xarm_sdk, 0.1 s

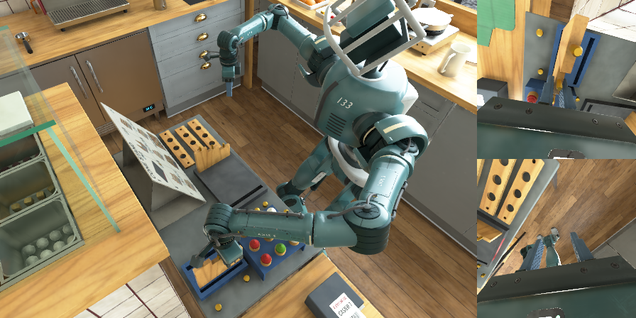R 372 -354 179, 0 0 -100, -27 -96 0, 54. L 542 321 146, 0 0 -100, 37 -93 0, 12. Base. Camera 574 653 966, -14 -62 -77, -97 24 -1
right.set_servo_cartesian([371.8, -354.1, 179.5, -179.7, 0.0, -15.6])
right.set_gripper_position(414)
left.set_servo_cartesian([542.3, 320.9, 145.6, 179.9, 0.0, 21.8])
left.set_gripper_position(91)
base.move(0.0, 0.0, 0.0)

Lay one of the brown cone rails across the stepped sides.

right.set_servo_cartesian([406.5, -335.7, 147.3, -179.7, -0.1, -29.1])
left.set_servo_cartesian([538.4, 313.9, 189.5, 180.1, 0.0, 21.8])
left.set_gripper_position(0)
base.move(0.1, 0.0, 0.0)
